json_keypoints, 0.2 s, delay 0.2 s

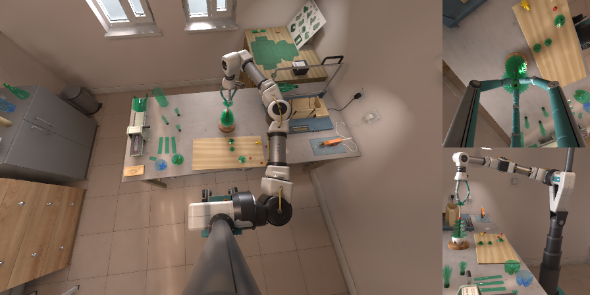R 710 -100 331, 0 0 -100, -53 85 0, 17, tips 0 -15 199, 12 7 199, -13 7 199. Base. Camera 44 -10 1159, 37 -2 -93, -7 -100 0
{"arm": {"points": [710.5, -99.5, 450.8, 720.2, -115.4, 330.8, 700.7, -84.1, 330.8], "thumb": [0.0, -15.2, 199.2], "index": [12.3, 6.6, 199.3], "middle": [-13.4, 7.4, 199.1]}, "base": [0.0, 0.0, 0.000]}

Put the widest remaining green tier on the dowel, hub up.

{"arm": {"points": [709.8, -99.6, 431.4, 715.6, -109.1, 311.4, 703.9, -90.5, 311.4], "thumb": [0.0, -3.8, 195.6], "index": [0.9, -2.8, 194.3], "middle": [-1.2, -2.1, 194.1]}, "base": [0.0, 0.1, 0.000]}
